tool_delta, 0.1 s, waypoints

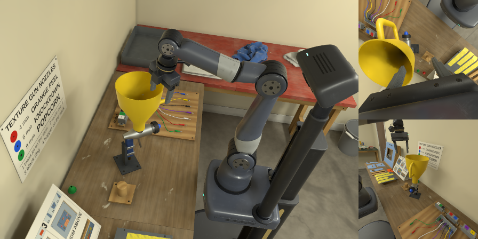R 0 698 876, -10 99 8, 70 13 -71, 71. Base. Camera 1186, 7 68 73, 99 -10 0

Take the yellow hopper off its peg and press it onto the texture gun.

R500523488500501502503 B500500500
